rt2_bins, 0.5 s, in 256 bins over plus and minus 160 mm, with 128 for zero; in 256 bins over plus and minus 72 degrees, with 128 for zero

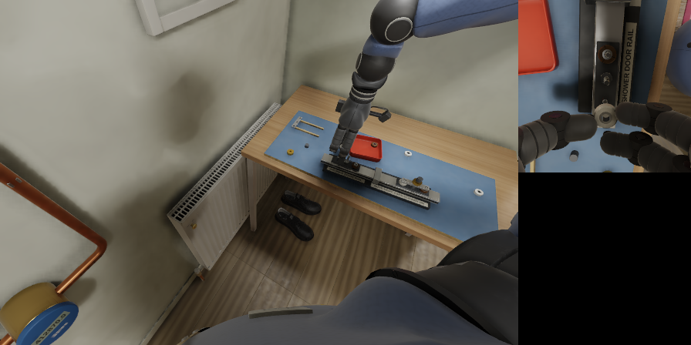R 553 -397 106, 0 0 -100, -73 68 0, 9, tips 0 -19 159, 15 19 160, -15 7 158. Base. Camera 140 -15 606, 60 -17 -78, -26 -96 1

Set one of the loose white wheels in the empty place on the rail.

0 128 129 107 128 128 128 255 128 128 128 128 128 128 128 128 128 128 128 128
